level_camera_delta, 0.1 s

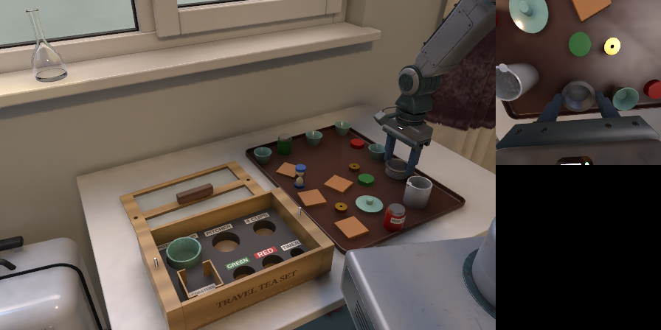R 381 552 844, 0 100 0, -45 0 89, 65. Base. Camera 594, -1 55 84, 100 1 0

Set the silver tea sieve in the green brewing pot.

R500497500500500500492 B500500500
